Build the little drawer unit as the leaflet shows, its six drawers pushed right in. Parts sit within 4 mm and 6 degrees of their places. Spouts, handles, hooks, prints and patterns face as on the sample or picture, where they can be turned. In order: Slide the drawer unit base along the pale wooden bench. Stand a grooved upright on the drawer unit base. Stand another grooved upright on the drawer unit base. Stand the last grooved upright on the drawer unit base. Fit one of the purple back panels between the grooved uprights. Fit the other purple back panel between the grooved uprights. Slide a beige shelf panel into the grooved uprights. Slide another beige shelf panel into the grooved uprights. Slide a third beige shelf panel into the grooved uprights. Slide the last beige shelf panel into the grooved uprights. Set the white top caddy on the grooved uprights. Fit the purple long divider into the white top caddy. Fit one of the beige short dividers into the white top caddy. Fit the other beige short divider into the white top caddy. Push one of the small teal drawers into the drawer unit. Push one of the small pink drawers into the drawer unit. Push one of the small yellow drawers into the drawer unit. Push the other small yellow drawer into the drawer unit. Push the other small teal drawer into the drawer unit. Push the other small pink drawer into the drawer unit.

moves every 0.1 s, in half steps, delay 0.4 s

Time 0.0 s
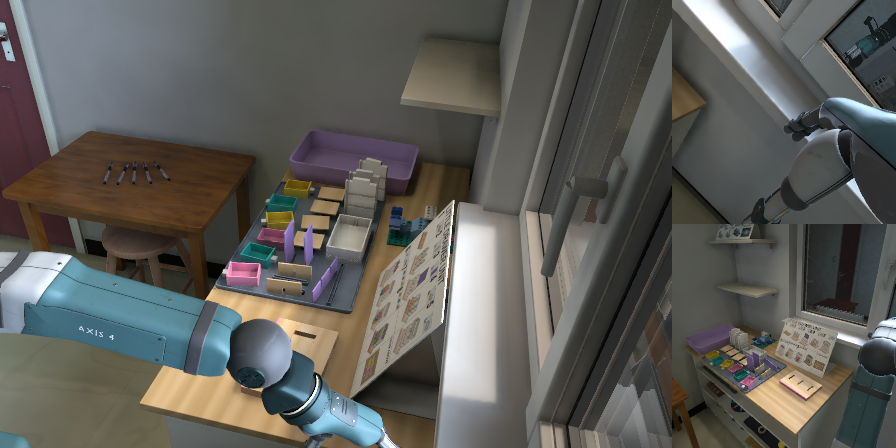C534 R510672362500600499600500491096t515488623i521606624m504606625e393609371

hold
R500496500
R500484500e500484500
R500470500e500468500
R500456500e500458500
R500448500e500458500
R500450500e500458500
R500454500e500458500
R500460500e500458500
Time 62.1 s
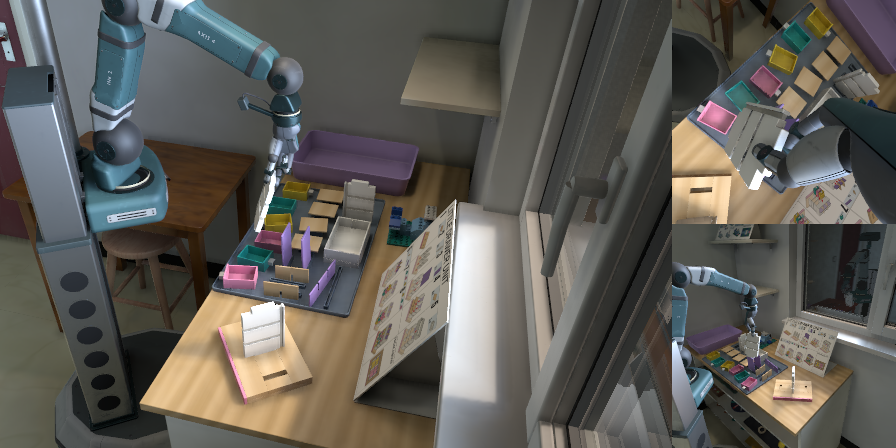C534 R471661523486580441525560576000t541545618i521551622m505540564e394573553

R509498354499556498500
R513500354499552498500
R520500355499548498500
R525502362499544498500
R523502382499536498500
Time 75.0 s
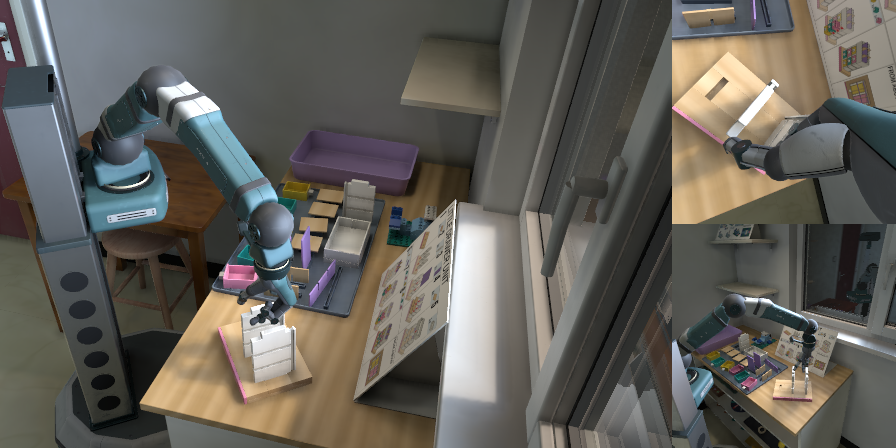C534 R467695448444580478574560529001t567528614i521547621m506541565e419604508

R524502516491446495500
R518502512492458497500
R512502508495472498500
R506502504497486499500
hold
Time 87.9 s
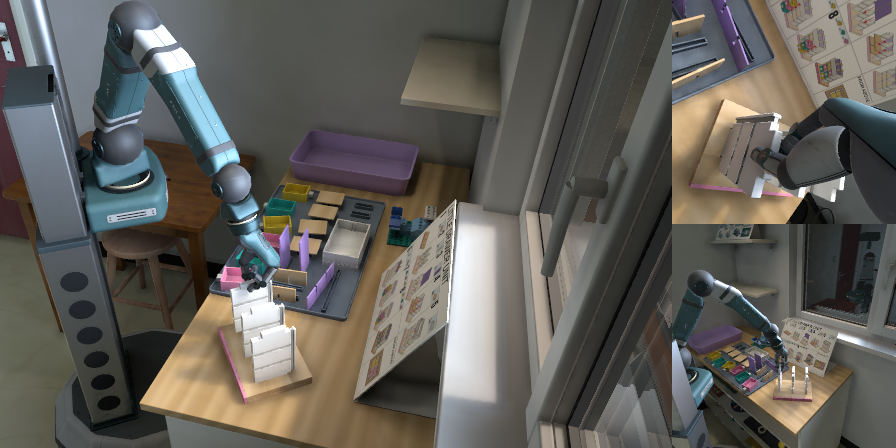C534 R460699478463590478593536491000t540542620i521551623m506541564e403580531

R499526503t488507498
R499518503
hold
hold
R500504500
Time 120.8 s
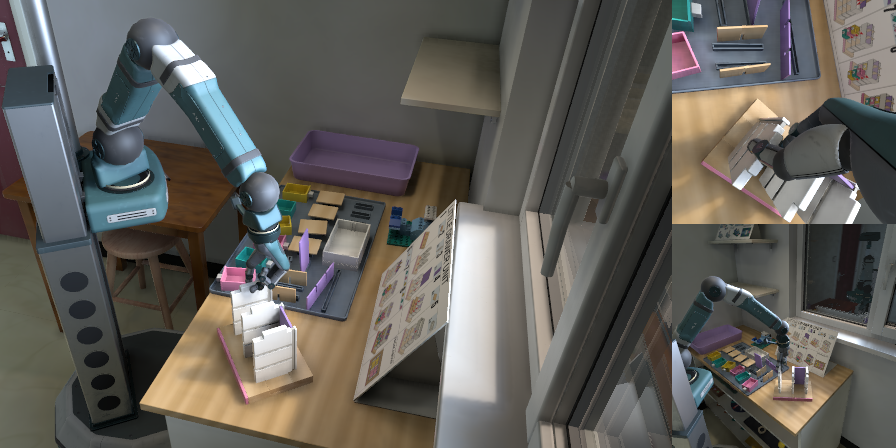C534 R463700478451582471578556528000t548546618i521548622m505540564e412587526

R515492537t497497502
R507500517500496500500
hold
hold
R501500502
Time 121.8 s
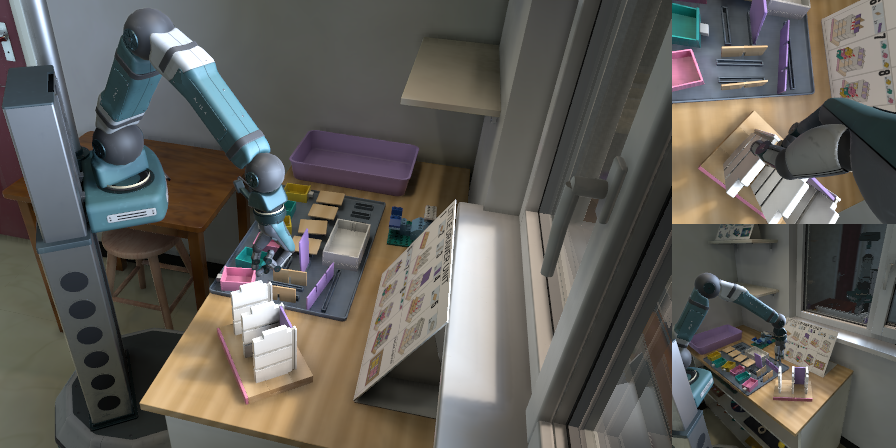C534 R466693483454582467576556533000t544547619i521548622m505540564e410584531

R550520616498460496500
R547520615498460496500
R544518607499464498500
R537514591499470498500
R527510565499478498500
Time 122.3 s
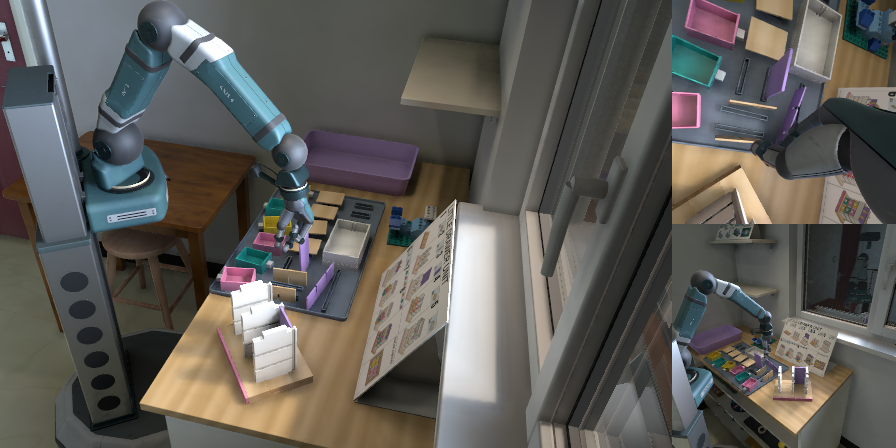C534 R479696512471582451560556557000t544547619i521548622m505540564e414582542

R516506539499488498500
R508502518
R503500507500498500500
hold
hold
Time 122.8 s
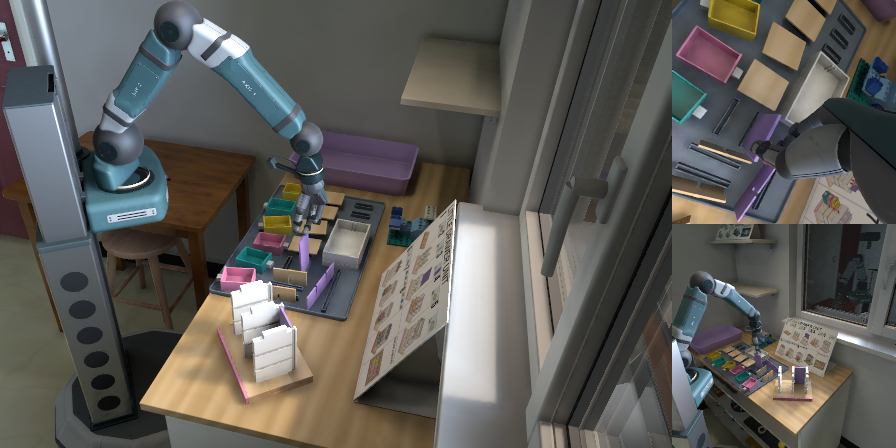C534 R489700534486582444543556571000t544547619i521548622m505540564e419584551

Rt502501499i500499500
Rt503501498
hold
Rt502501499
Rt502501500
Rt502500500
Rt502500499
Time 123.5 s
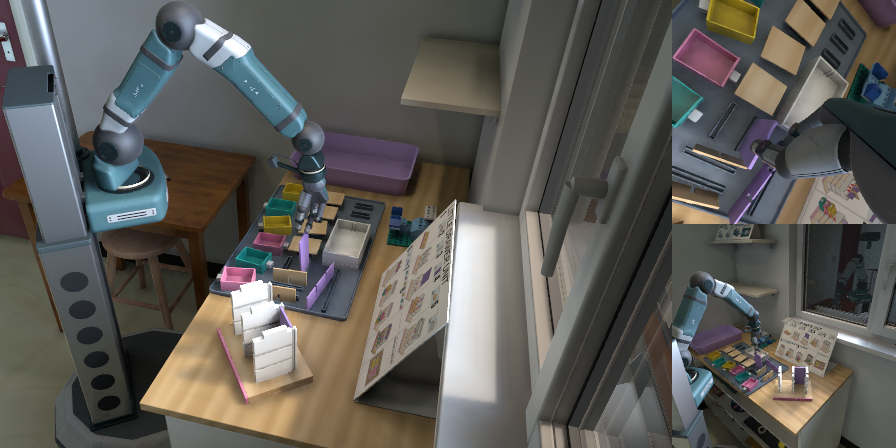C534 R490700535487582444542556571000t546548618i521548622m505540564e420584552

Rt502500499
Rt502500499
Rt502500499
Rt502500499
Rt502500500
R500502500t500501500
R497508499t500501500
R497516497499500498500t500499500
R497526497
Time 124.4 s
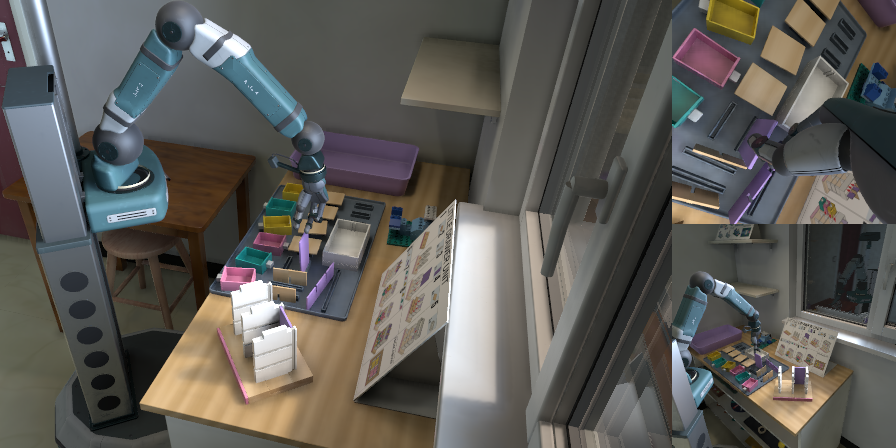C534 R490700535487582444542556571000t552549615i521548622m505540564e420584552

R499530498
R500528500t500499500
R500522500
R498512501
hold
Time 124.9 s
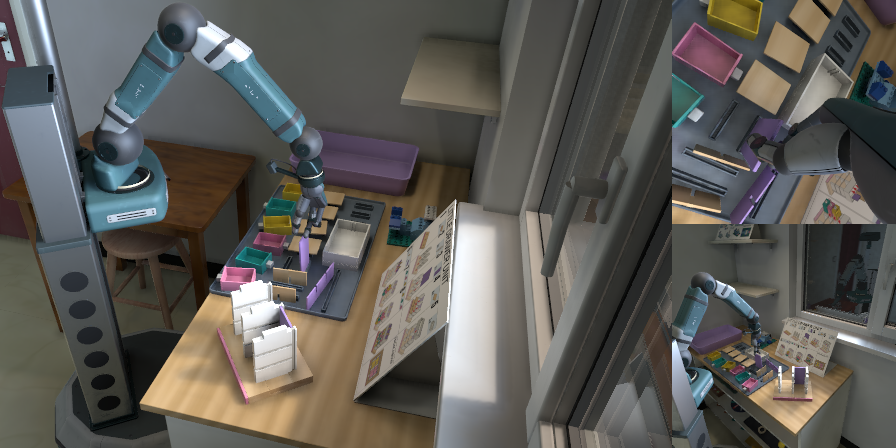C534 R489704535488582444543556571000t552549616i521547622m505540564e421585551

R501500502
hold
R500500500t496502501
hold
Rt496502501
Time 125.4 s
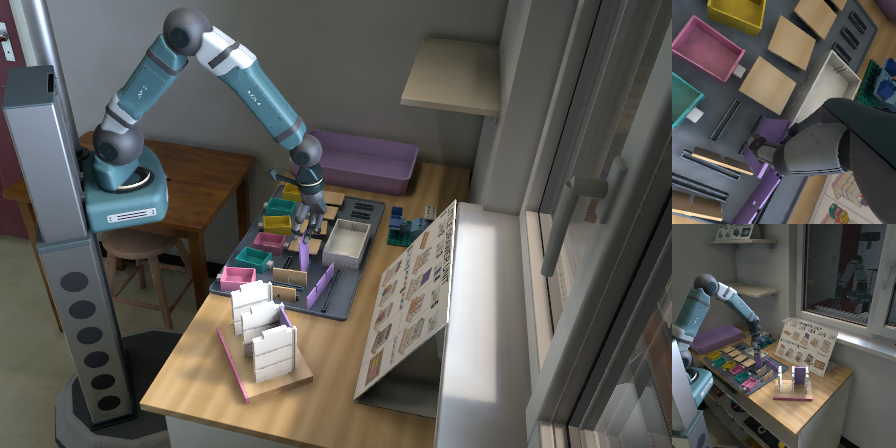C534 R489708535488582444543556571000t552548616i521547622m505540564e423587551

Rt496500501
Rt496500501
Rt496500501
Rt496501501
Rt496503500
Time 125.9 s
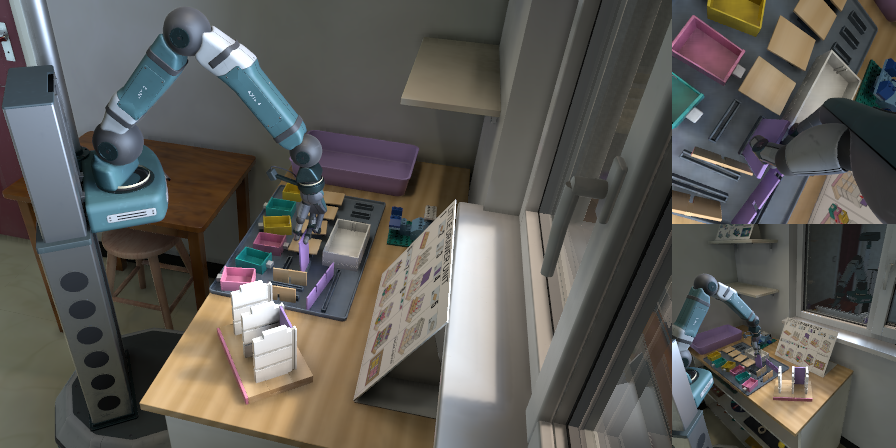C534 R489708535488582444543556571000t548550617i521547622m505540564e423587551

Rt496503499
Rt496502500
Rt496502500
Rt496502499i500501500
Rt496501499
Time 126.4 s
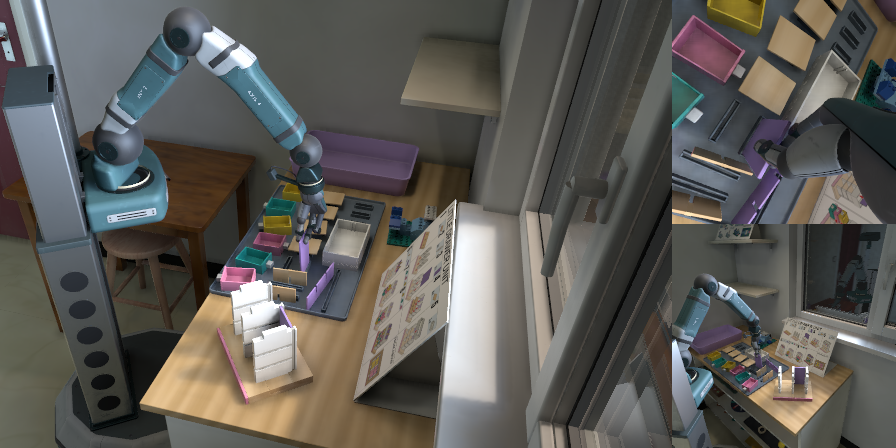C534 R489708535488582444543556571000t542551618i521548622m505540564e423587551

R500498500t497501500
R500484500
R499468498
R498454496500498500500
R498444490498496501500
R497442477498492501500
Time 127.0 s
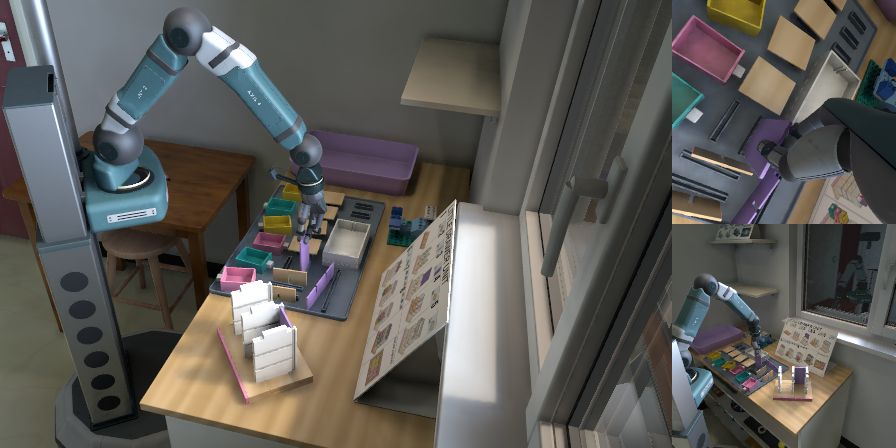C534 R489708535488582444543556571000t539552617i521548621m505540564e423587551

R493442462496488502500
R488442436495478504500
R484440409493468505500
R482438393492462506500
R479434387492460506500
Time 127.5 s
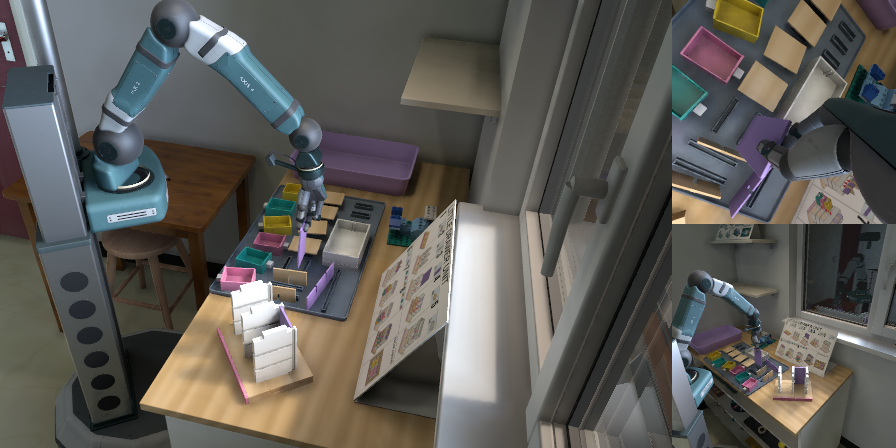C534 R489696533490581443541556572000t539552618i521549622m505540564e416582551

R479434385492460506500
R479436387494462507500
R479446398494466507500
R484460414495472504500
R488478434497478503500
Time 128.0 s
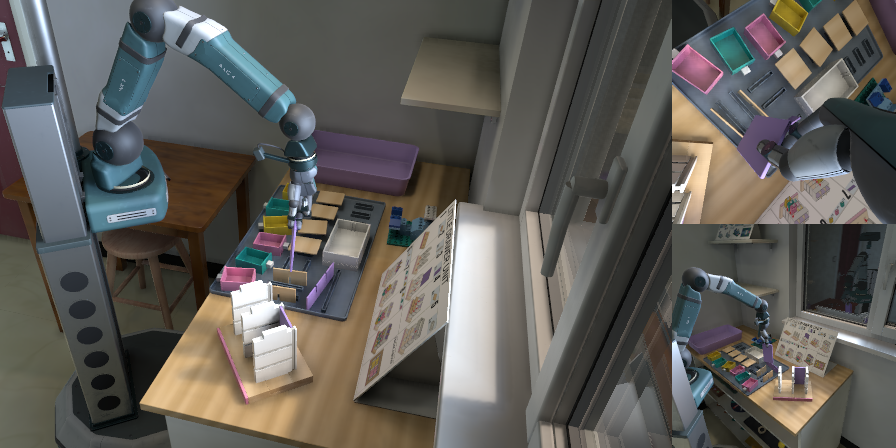C534 R485679510504577437516562577000t539552618i521549622m505540564e408579546

R491498452497484503500
R494518470498490501500
R498526484
R498518494500498500500
hold
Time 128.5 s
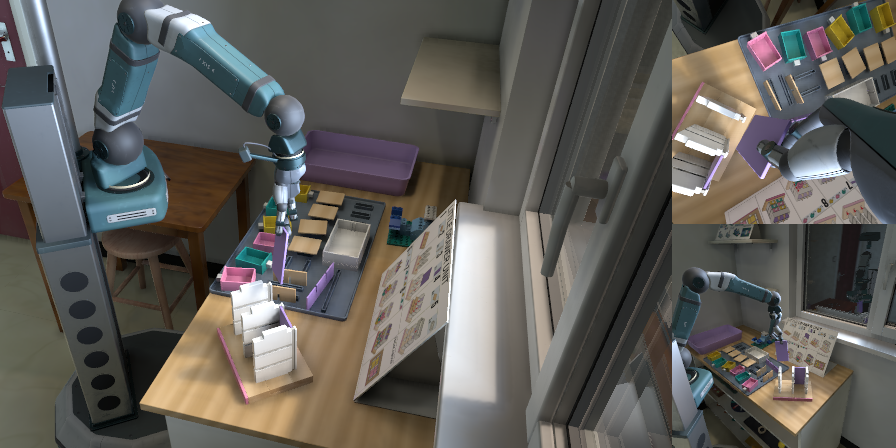C534 R481667486519575436491566575000t539552618i521549622m505540564e405579540

hold
hold
R498504496500502500500
R500506494500504500500
hold
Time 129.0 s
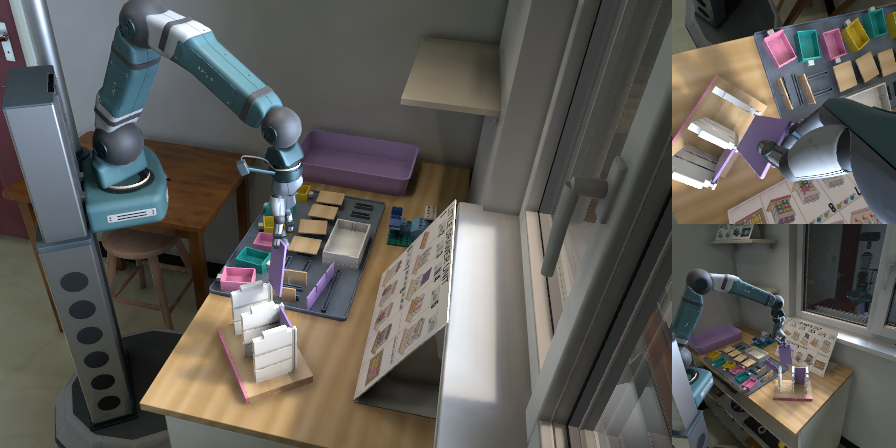C534 R481671481522575437487566574000t539552618i521549622m505540564e406580537

hold
hold
hold
R497502499
R498504501
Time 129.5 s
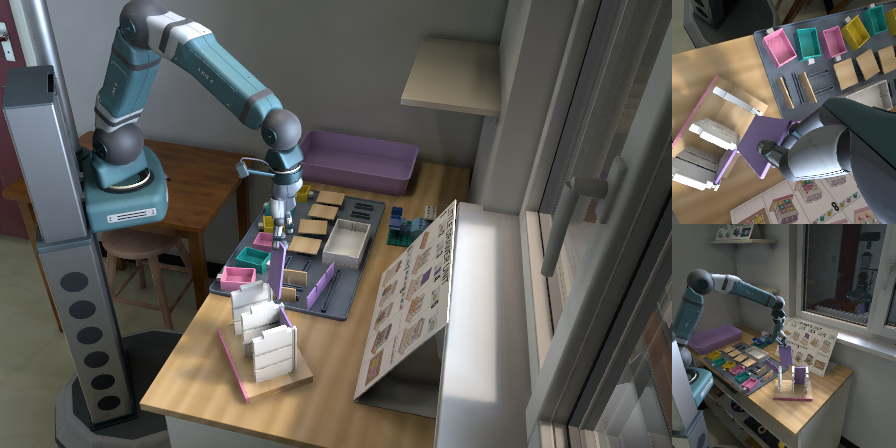C534 R480671481521575437488566574000t539552618i521549622m505540564e407580537

R500506500
R500506500
R500506500
R499504503500498500500
R498502505
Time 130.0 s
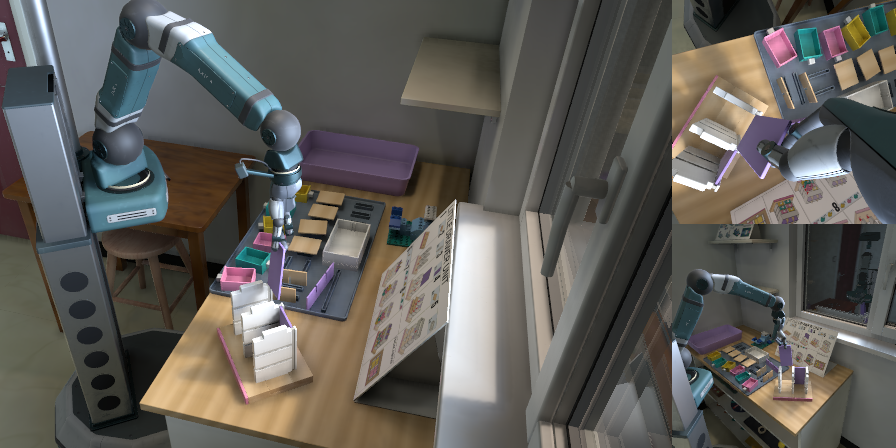C534 R480672481521575437488566574000t539552618i521549622m505540564e407580537

hold
R500500500
R500504500
R500506500
R500508500
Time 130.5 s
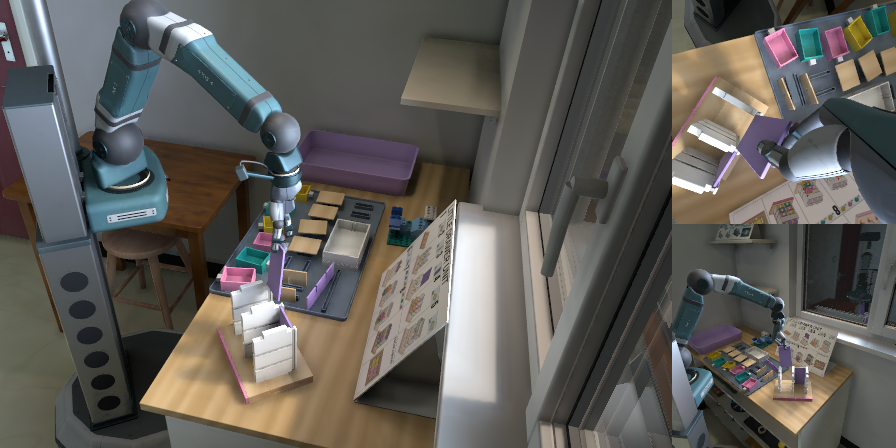C534 R480673481521575437488566574000t539552618i521549622m505540564e407580537

R499506498
R499504498
hold
hold
hold
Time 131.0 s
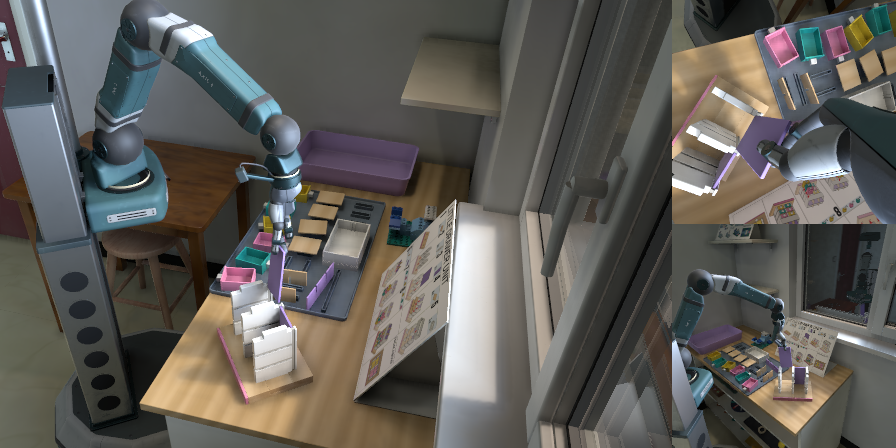C534 R480674481521575437488566574000t539552618i521549622m505540564e407580537

R498500494502498504500
R494502490503498507500
R494504485506496510500
R494506485506496510500
R494508485506496508500
R493510488505496507500
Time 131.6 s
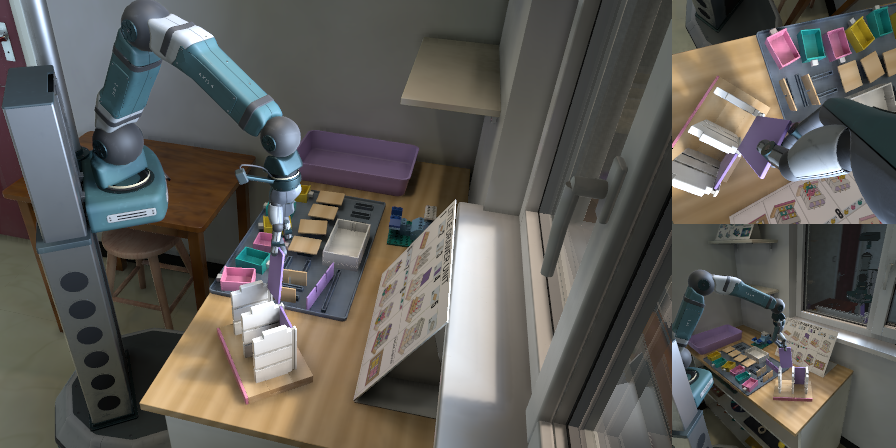C534 R480675480520575438486565574000t539552618i521549622m505540564e408581536

R494512492504496505500
R498516494502498506500
R498520496
R499520498
R498512501500500500500
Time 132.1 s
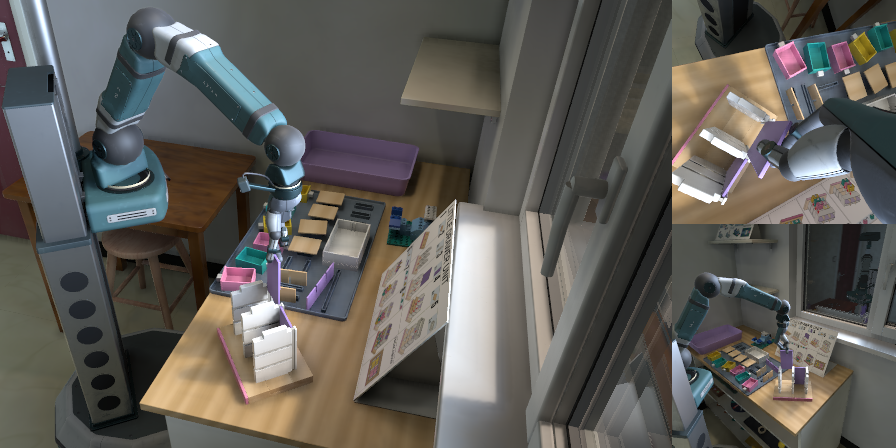C534 R478677477517580442478560577000t540552618i521548622m505540564e411584532

hold
R500500500
hold
R500502500
R500512500
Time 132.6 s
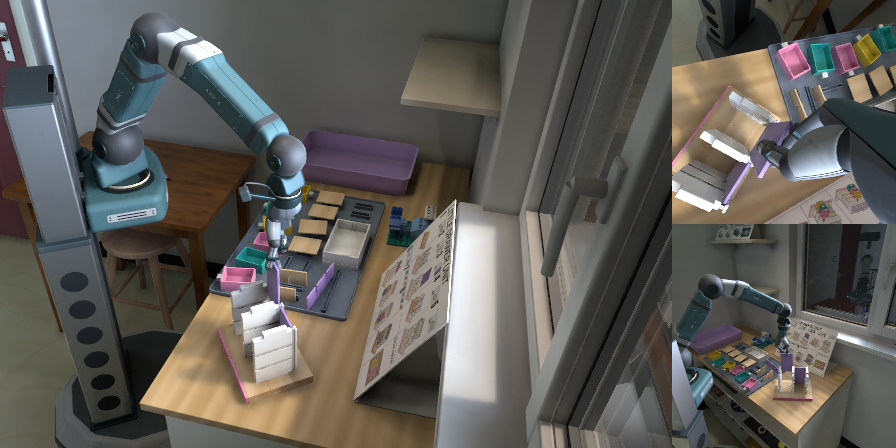C534 R477681476515581443477559577000t540552618i521548622m505540564e413585531

R500526500
R500540500
R498550501
R498556501
R500556500
R500550500
R500542500
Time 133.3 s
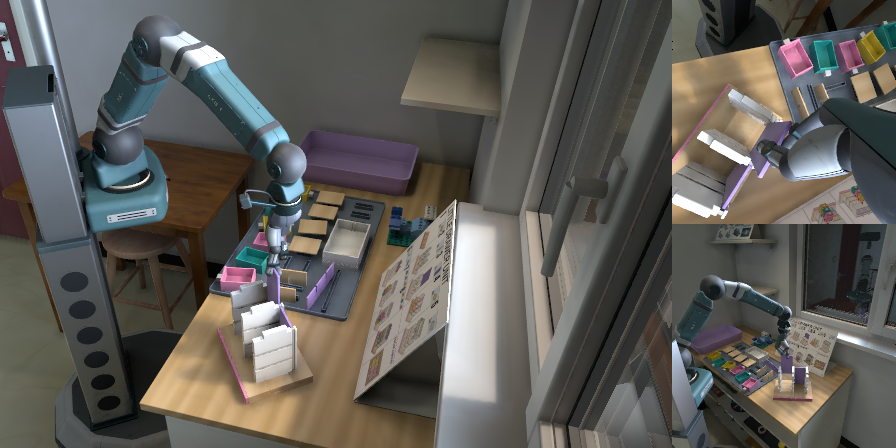C534 R477686476515581443477559577000t540552618i521548622m505540564e415587529

R498532501
R500522500
R500512500
hold
hold
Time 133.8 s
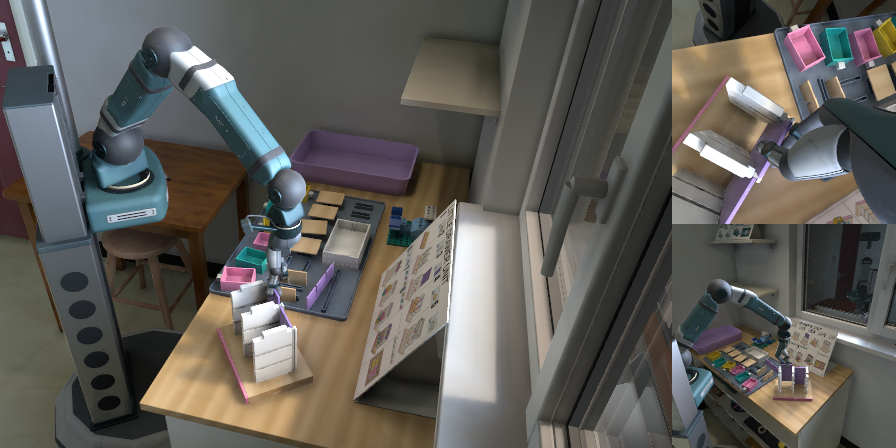C534 R477700476515581443477559577000t540552618i521548622m505540564e419591526

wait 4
Rt504493502
Rt504490503
Rt504489503
Rt504497501
Rt504503498
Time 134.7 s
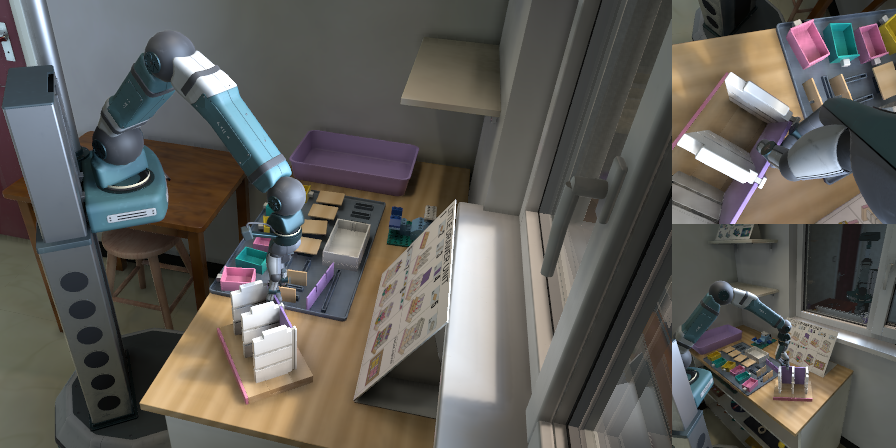C534 R477703476515581443477559577000t540552618i521548622m505540564e420592525

Rt504506497
Rt504505497
Rt504503498
hold
hold
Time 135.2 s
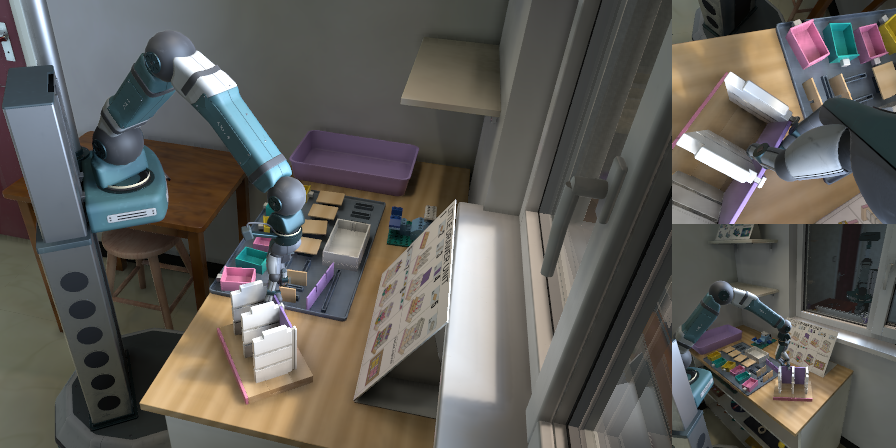C534 R478703476515581443477559577000t546544620i521548622m505540564e420592526

R501492502
R503480503500498500500
R505456502
R503438501t498500500
R500440500t495500501
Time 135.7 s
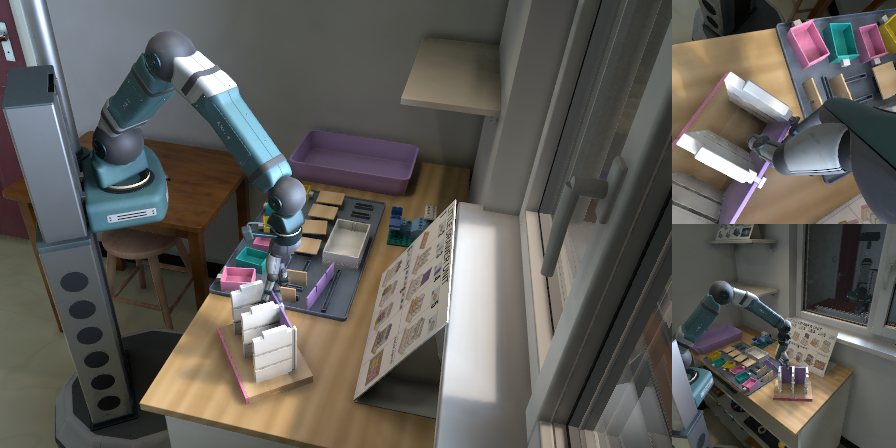C534 R478703476515581443477559577000t551549617i521548622m505540564e420592526

R500458500t494500501
R502480499
Rt497500501
hold
Rt499500500
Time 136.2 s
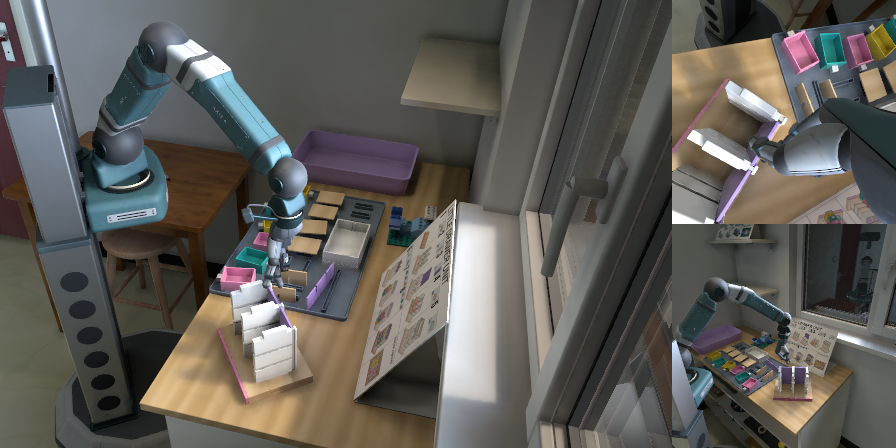C534 R478692477516581443476559577000t549549617i521549622m505540564e417588528

hold
Rt498494502i500508503
Rt492475508i499527507m500501503
Rt485457508i497543505m501501505
Rt481449503i496542500m501502508
Rt480464498i495531495m501502507
Rt485479496m500502505
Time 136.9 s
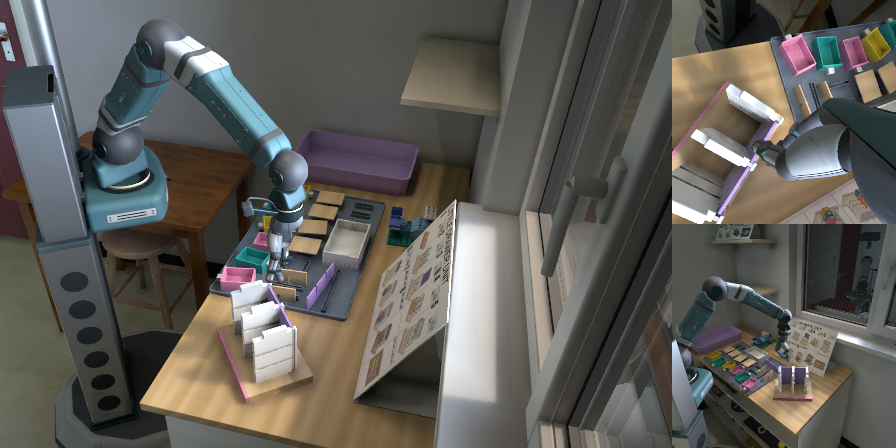C534 R478689477516581443476559577000t544548619i521550622m505540564e416588529

hold
hold
R499484503
R500472511498504496500
R503486538494512490500
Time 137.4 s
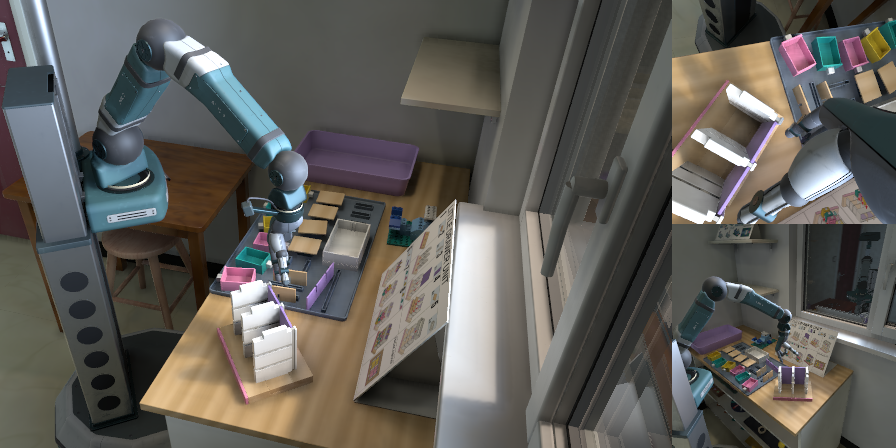C534 R478689477516581443476559577066t518492624i516604624m506543573e416588529

R507512569490522480500
R510536598489530472500
R511548615492534464500
R510554624497536460500
R511556625502536458500
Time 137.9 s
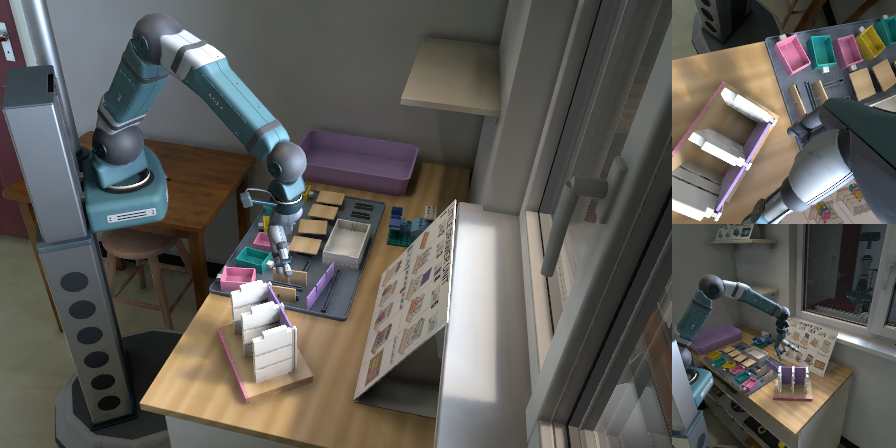C534 R478686480516579441481561577071t515488623i515606624m506543574e413585532

R512556629509534455500
R514556628516530455500
R512556629522528454500
R512556629529526455500
R512554629534524456500
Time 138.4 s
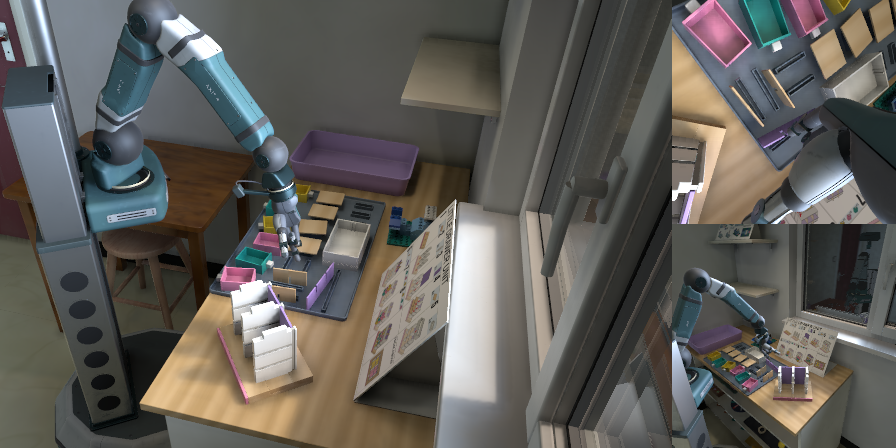C534 R481698508520570431525564572071t515488623i515606624m506543574e408579545

R511552625539520458500
R507548612539516464500
R505540591534512473500
R504532561525506481500
R503524538515502489500
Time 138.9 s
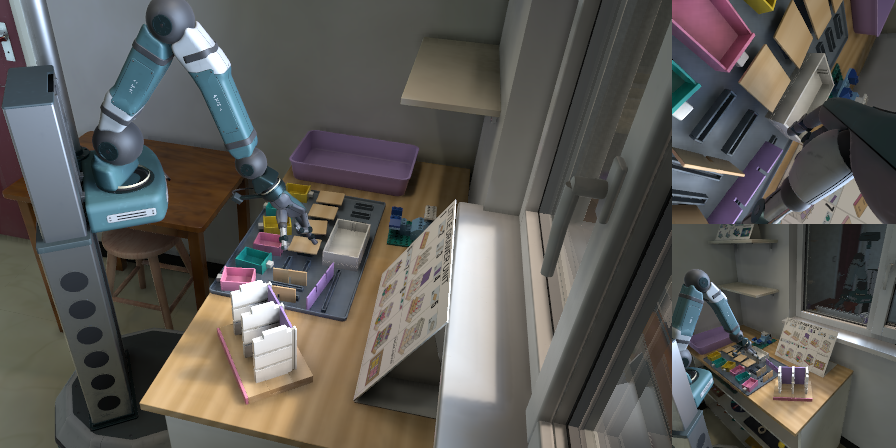C534 R484712540531573439565530570071t515488623i515606624m506543574e416582553

R501514519507500495500
hold
R499500503
hold
Rt502508501i506500500
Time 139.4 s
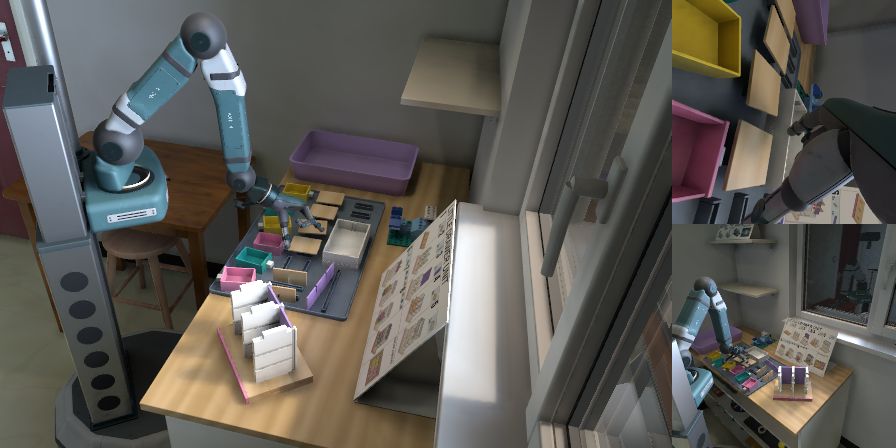C534 R486722560543579455575497566071t515488623i515606624m506543574e430592561

Ri507501500
Rt502507501i505499500
Ri501496501
Ri500495501
Rt500501500i500494501
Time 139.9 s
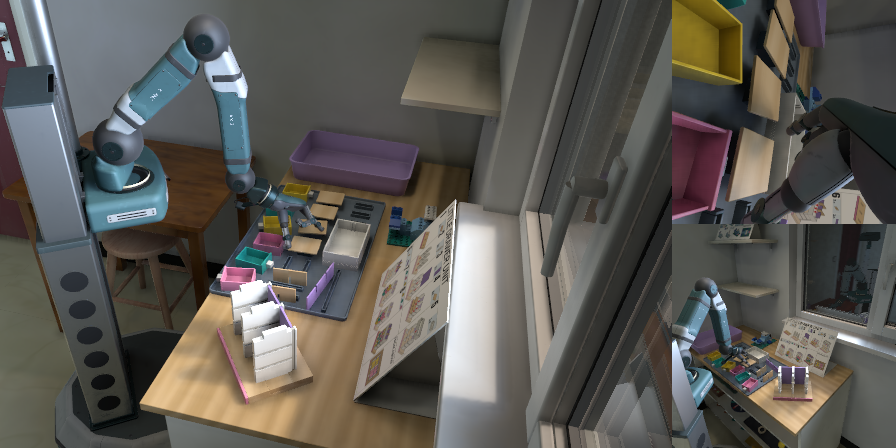C534 R486723561544579456574496567067t516493624i519605624m506543574e431593561

Ri500495501
Ri500495501
Ri500497500
hold
hold
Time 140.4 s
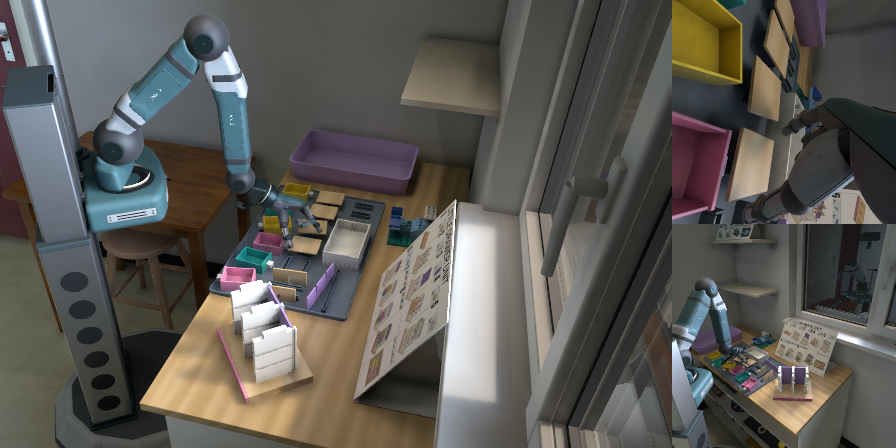C534 R486723561544579456574496567059t517497625i521599625m506543574e431593561

hold
R502510499
R503518497
R503520497
R501516497502502504500
R503508497513512510500
